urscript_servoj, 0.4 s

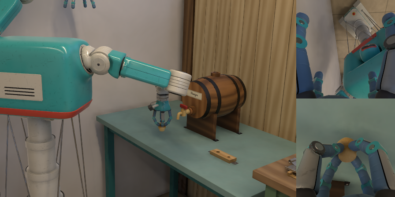R joints 9 75 -25 110 70 -78 13, 347 -469 79, 3 1 -100, 96 27 3, 19, tips 0 -12 121, 15 0 122, 0 20 122, -16 0 122. L joints 147 14 -92 35 -36 115 -30, 350 -57 641, 0 0 -100, 0 -100 0, 126, tips 0 73 123, 73 0 123, 0 -73 123, -73 0 123. Torso joints 445. Base. Camera -1355 -784 705, 94 21 -28, 22 -97 1
servoj([0.1603, 1.3138, -0.4352, 1.9128, 1.2199, -1.3554, 0.2211]) # right
rq_move(217) # right
set_thumb([0.000, -0.012, 0.121]) # right
set_index([0.015, 0.000, 0.122]) # right
set_middle([0.000, 0.020, 0.122]) # right
set_ring([-0.016, 0.000, 0.122]) # right
servoj([2.5707, 0.2479, -1.5981, 0.6144, -0.6225, 2.0143, -0.5190]) # left
rq_move(0) # left
set_thumb([0.000, 0.073, 0.123]) # left
set_index([0.073, 0.000, 0.123]) # left
set_middle([0.000, -0.073, 0.123]) # left
set_ring([-0.073, 0.000, 0.123]) # left
set_torso([0.445])
set_base([0.000, 0.000, 0.0000])

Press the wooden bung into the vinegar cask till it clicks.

servoj([0.1463, 1.3313, -0.4248, 1.9155, 1.2339, -1.3467, 0.2006]) # right
rq_move(246) # right
set_thumb([0.000, 0.018, 0.094]) # right
set_index([-0.028, 0.000, 0.076]) # right
set_middle([0.000, -0.025, 0.077]) # right
set_ring([0.027, 0.000, 0.077]) # right
servoj([2.5708, 0.2484, -1.5980, 0.6155, -0.6225, 2.0139, -0.5186]) # left
